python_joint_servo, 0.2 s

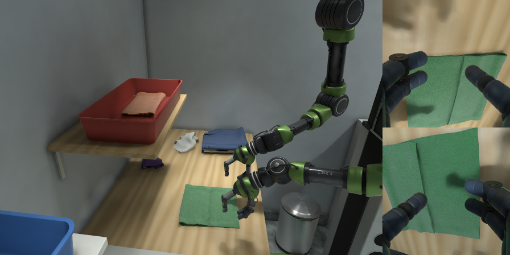R joints -35 -20 98 -55 -38 -112, 414 -83 125, 33 -1 -94, -94 -1 -33, 40, tips 0 -29 145, 12 28 147, -12 28 147. L joints -25 -22 99 -52 -32 -115, 418 135 124, 34 1 -94, 94 8 34, 40, tips 0 29 146, 12 -28 147, -12 -28 147. Torso joints 803. Base. Camera 470 873 806, 12 -90 -43, -99 -14 0
right.servo_j([-0.618, -0.341, 1.705, -0.955, -0.656, -1.962])
right.gripper.move(0.040)
right.move_thumb(0.000, -0.029, 0.145)
right.move_index(0.012, 0.028, 0.147)
right.move_middle(-0.012, 0.028, 0.147)
left.servo_j([-0.444, -0.389, 1.735, -0.916, -0.563, -2.009])
left.gripper.move(0.040)
left.move_thumb(0.000, 0.029, 0.146)
left.move_index(0.012, -0.028, 0.147)
left.move_middle(-0.012, -0.028, 0.147)
torso.move(0.803)
base.move(0.000, 0.000, 0.000)

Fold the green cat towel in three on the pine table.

right.servo_j([-0.519, -0.306, 1.682, -0.698, -0.670, -2.216])
right.gripper.move(0.050)
right.move_thumb(0.000, -0.034, 0.145)
right.move_index(0.012, 0.033, 0.147)
right.move_middle(-0.012, 0.033, 0.147)
left.servo_j([-0.510, -0.317, 1.688, -0.751, -0.703, -2.118])
left.gripper.move(0.050)
left.move_thumb(0.000, 0.034, 0.146)
left.move_index(0.012, -0.033, 0.146)
left.move_middle(-0.012, -0.033, 0.146)
